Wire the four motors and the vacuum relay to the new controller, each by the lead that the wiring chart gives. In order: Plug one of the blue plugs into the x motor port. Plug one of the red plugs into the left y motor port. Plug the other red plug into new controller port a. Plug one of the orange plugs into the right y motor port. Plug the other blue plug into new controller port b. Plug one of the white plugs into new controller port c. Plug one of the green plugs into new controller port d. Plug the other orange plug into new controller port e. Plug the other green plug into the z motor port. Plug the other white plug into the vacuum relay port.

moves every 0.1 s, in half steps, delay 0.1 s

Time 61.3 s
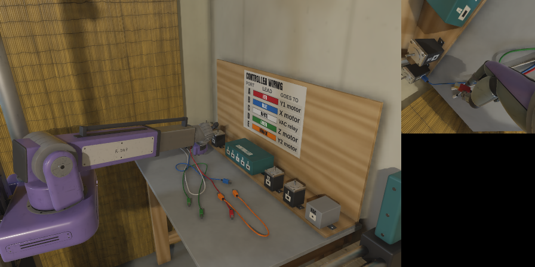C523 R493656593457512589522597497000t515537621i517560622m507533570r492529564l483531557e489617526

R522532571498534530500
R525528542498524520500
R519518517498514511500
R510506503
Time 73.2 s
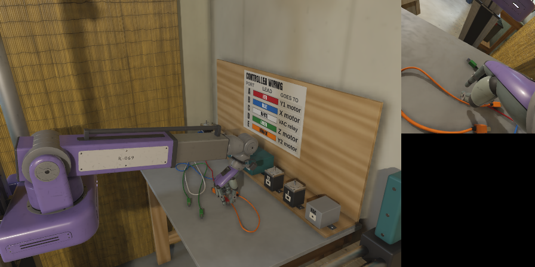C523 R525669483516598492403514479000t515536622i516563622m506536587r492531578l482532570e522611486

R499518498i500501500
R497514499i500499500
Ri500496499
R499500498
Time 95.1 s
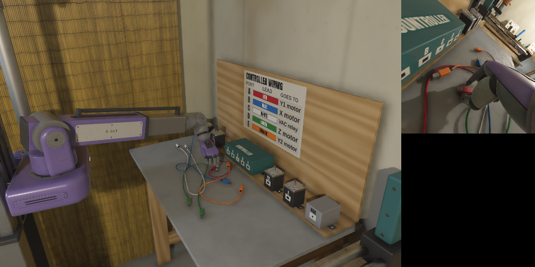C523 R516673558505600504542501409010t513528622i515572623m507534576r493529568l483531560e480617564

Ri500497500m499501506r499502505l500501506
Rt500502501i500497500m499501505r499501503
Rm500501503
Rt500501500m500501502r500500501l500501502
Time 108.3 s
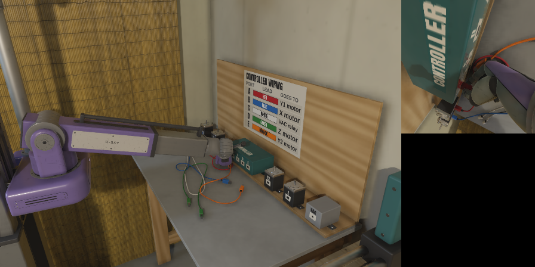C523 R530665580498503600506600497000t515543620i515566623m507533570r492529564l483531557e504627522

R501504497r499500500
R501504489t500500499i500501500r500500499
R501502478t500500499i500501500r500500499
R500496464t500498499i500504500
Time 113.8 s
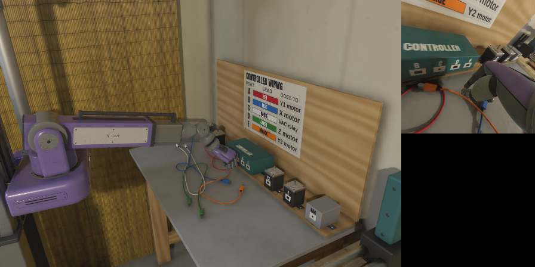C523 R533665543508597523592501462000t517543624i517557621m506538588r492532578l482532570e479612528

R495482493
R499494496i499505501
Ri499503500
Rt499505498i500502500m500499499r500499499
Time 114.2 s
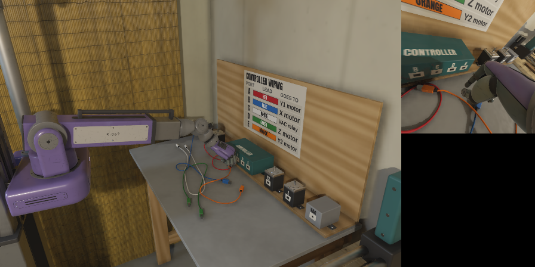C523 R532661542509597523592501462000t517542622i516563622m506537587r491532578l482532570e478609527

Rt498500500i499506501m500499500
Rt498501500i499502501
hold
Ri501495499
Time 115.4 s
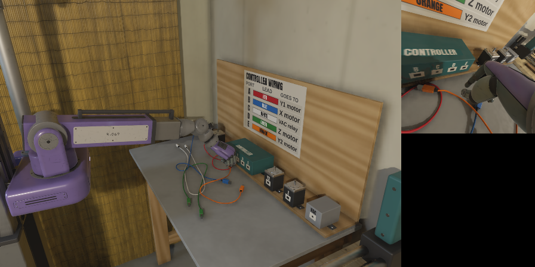C523 R532662542508597523592501462000t516542623i516561622m506537587r492531578l482532570e478609527

R484498484498514501500t499490499i500503500
R471498470499528503500t499488499i499506501
R455496456497540503500
R443498446495550504500t500496500
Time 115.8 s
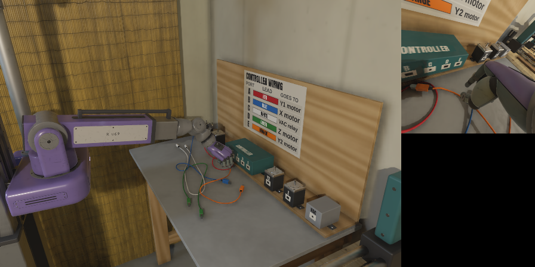C523 R528661538510597521586502449004t515531622i516564623m506536587r492531578l482532570e475608527

R441506444493554505500
R444516449493552505500
R462528464495536504500
R483538481497518503500
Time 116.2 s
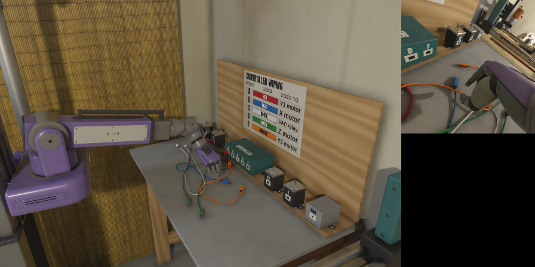C523 R516664527514598512562501421007t515529622i515566623m506536587r492531578l482532570e468609528

R495536491499508503500
R497528497
R499516498
R499508498
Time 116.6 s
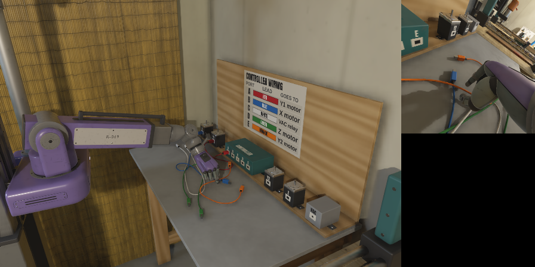C523 R514671525514598511557501418007t515529622i515566623m506536587r492531578l482532570e468616529

hold
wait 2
Rt500504500i501496499
Rt500505500i501495499
Rt500505500i500498500
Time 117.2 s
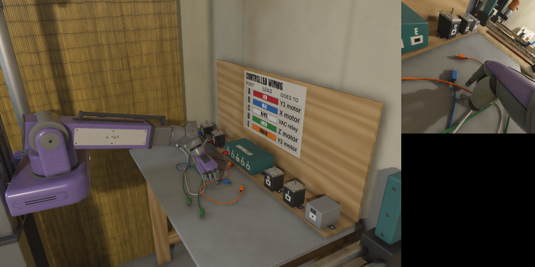C523 R514672525514598511557501418006t515530622i515564623m506536587r492531578l482532570e468616529

Rt500504500i499503501
Rt500504500i500502500
Rt500504500i501498500
Rt500504500i500499500
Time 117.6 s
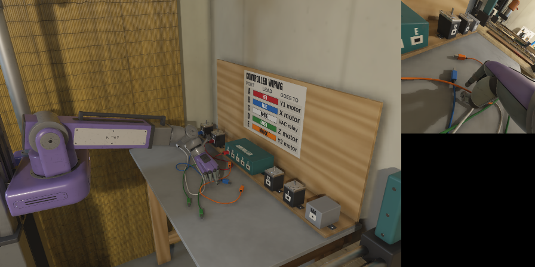C523 R514672525514598511557501418000t515536622i516564622m506536587r492531578l482532570e468616529

Rt500504500i500501500
Rt500504500i500499500
Rt499504500i500496499
Rt499504500i500495499
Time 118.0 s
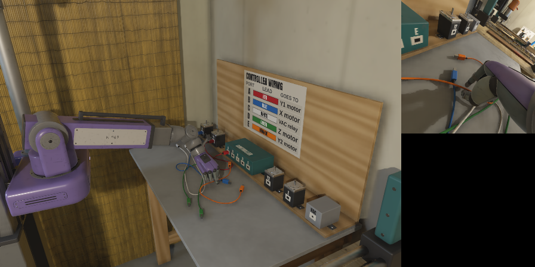C523 R514672525514598511557501418000t516540622i516563622m506536587r492531578l482532570e468616529

R501498497t499505499
Rt500506499i500503500
R499498498i500500501
R497498499500498500500t500506499i500503501
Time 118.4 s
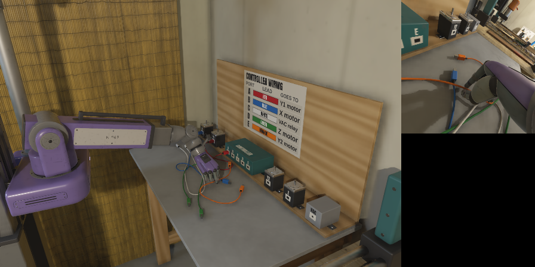C523 R515671525514598511557501418000t515541623i516560622m506537587r492531578l482532570e468616529

Rt499506499i499503501
Ri499500500
R499498498i500496499
Rt499506498
hold
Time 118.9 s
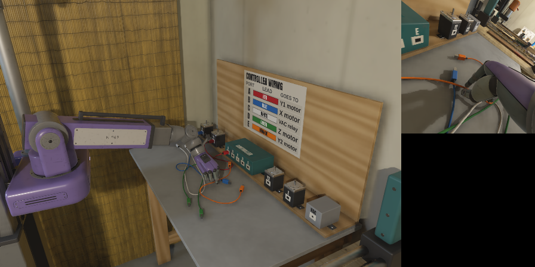C523 R514671525514598511558501419000t516542624i516561622m506538588r492531578l482532570e467616528

R499498498i500503500
hold
R499494498i499504501
R498480494497498503500i499504501
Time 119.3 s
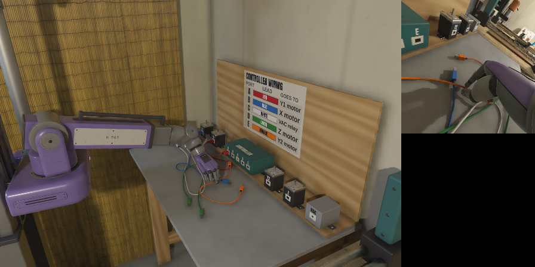C523 R514671525514598511558501419000t516543623i516562622m506538588r492531578l482532570e467616528

R499466490496494506500t499502499
R497456486494492506500i500498500
R498450482494490506500i501495499
R495454472494490508500
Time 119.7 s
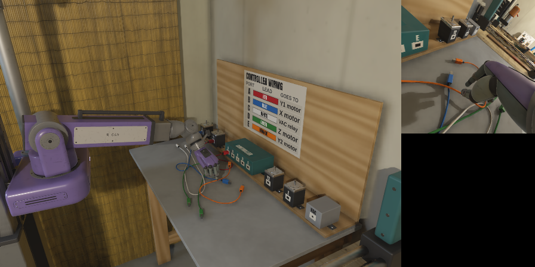C523 R514664523509599508562500421000t516542623i515564623m506538588r492531578l482532570e468610527

R493462460494490508500t499502499i500498500
R488478447494490508500i499503501
R486496441494490506500i500503501
R487514443t499502499i500499500
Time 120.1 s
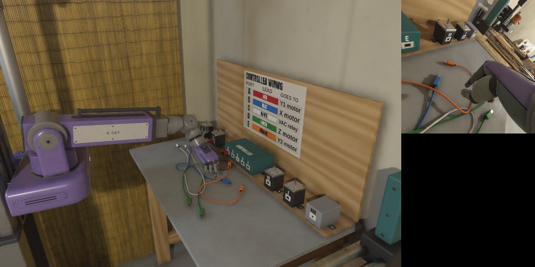C523 R512657514503600504567501426000t516541623i516563622m506537587r492531578l482532570e467603521

R488528453i501496499
R491536469i500495499
R494536483
R497524491t499501499i499504501
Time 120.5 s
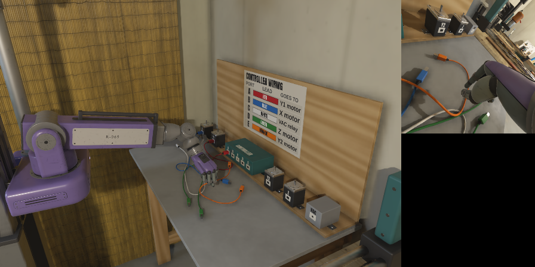C523 R510664506502600503569501427000t516541623i516559622m506537587r492531578l482532570e464607513

R498514494i500502500
Ri500498500
Ri500500501
Rt499501500i500503501
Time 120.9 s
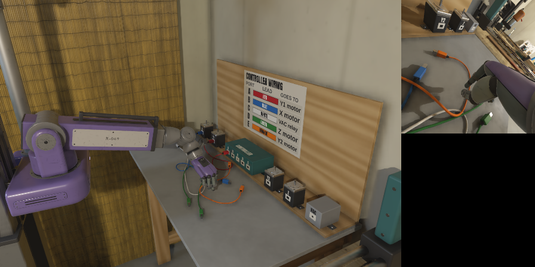C523 R510667505502600503569501427000t516541622i516560622m506537587r492531578l482532570e464611512

Ri500501500
Ri500496499
Rt499501499i500497499
Ri499503501
hold
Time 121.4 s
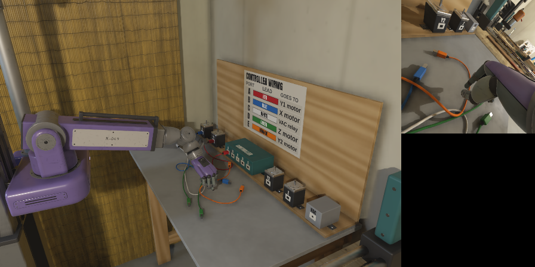C523 R510667505502600503569501427000t516540623i516559621m506537587r492531578l482532570e464610512

Rt499500500
Ri500499500
Ri501496499
Ri501495499
hold
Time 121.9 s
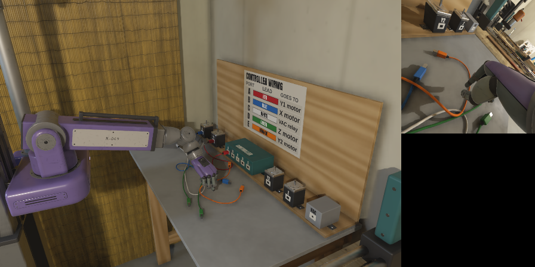C523 R510667505502600503569501427000t516540623i516560622m506537587r492531578l482532570e464610512

Ri499504501
hold
Ri499502500
Ri500496499
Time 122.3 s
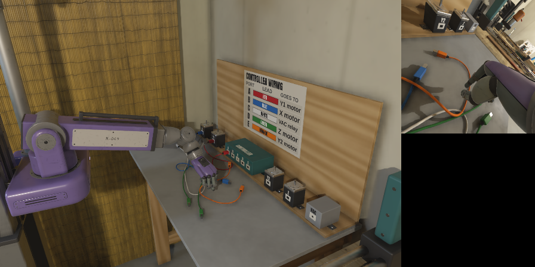C523 R510667505502600503569501427000t516539623i516562622m506537587r492531578l482532570e464610512

Ri500499500
Ri499503500
Ri499503500
Ri500502500
Ri499503501
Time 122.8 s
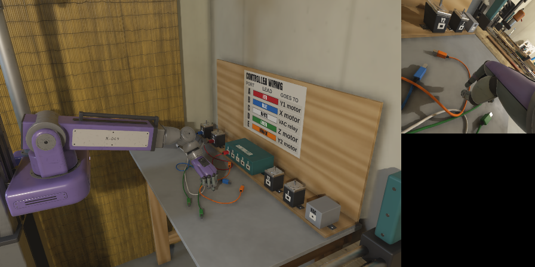C523 R510667505502600503569501427000t516539623i516563622m506537587r492531578l482532570e464610512

B507500500
Ri500501500 B517499500
Ri500497499 B522498500
Ri500498500 B517498500
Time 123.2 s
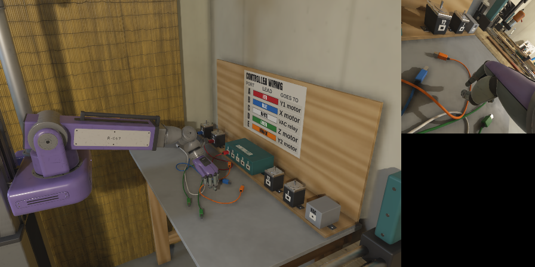C523 R512666506502600503569501427000t516539623i515565623m506537587r492531578l482532570e467610513

Ri500501500
R495496498500500500500
Ri500498500
Ri500496499
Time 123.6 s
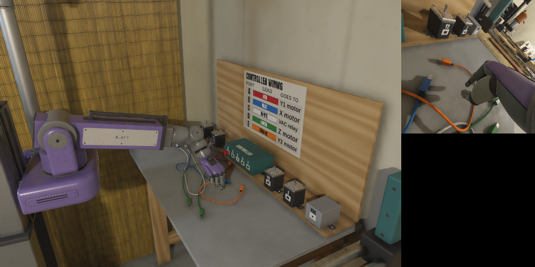C523 R517666507502600503569501427000t516540623i515565623m506537587r492531578l482532570e472610514

Ri501495499
hold
Ri499503501
Ri499504501
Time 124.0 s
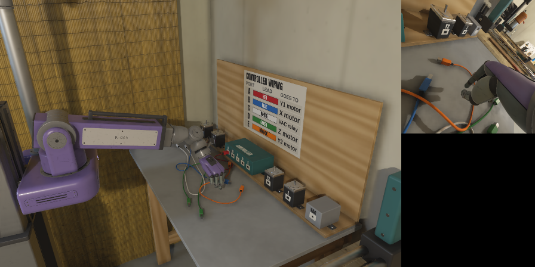C523 R517667507502600503569501427000t516539623i516560622m506537587r492531578l482532570e472610514

hold
Ri500497499
Ri501496499
Ri500499500
Rt499499500i499502501
R506484513503494497500t499490499i499505501
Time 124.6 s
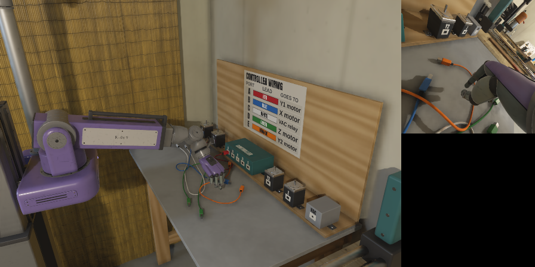C523 R517667507502600503569501427000t516540623i516561622m506537587r492531578l482532570e472610514

R520462533508486493500t499489499i499505500
R529446560515476488500
R533438584520464485500t500496500
R533446603523452481500
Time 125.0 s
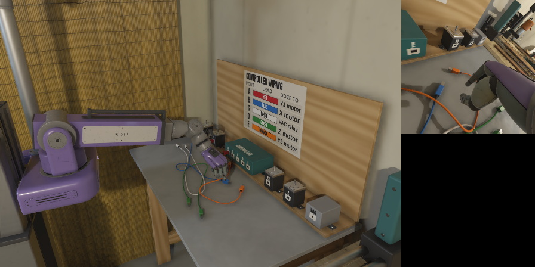C523 R522658517507599511578502437007t515529622i515566623m506536587r492531578l482532570e472605516

R533466613523446480500
R531492620521446480500
R532514624519450481500
R530532612514458485500
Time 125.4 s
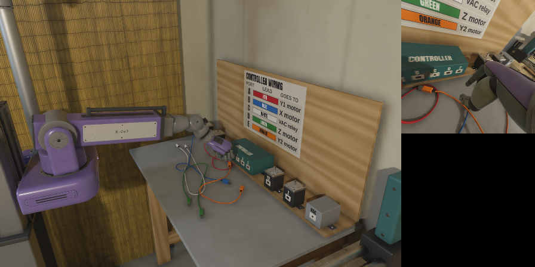C523 R529653542512595528595497470008t515528622i515566623m506536587r492531578l482532570e473603521

R528546594511468490500
R519546561507478495500
R508538529503488497500
R501524508
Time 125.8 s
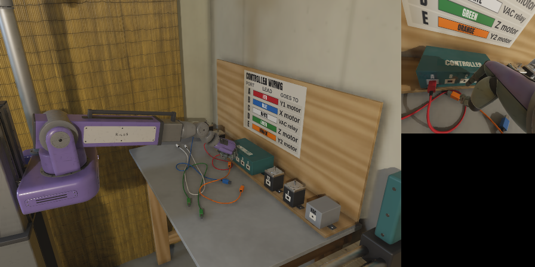C523 R535662560511593536599492490008t515528622i515566623m506536587r492531578l482532570e479612529

R500508500502498499500
hold
hold
hold
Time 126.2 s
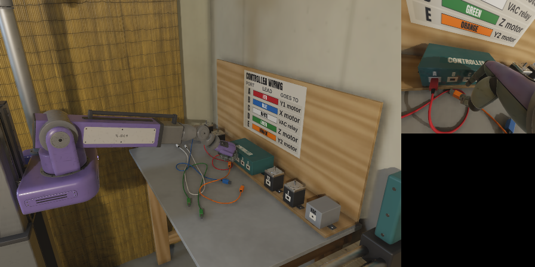C523 R535664561511592537599492492008t515528622i515566623m506536587r492531578l482532570e479615530

R498514507500508500500
R496526514500514500500
R498532511501510502500
R499530503
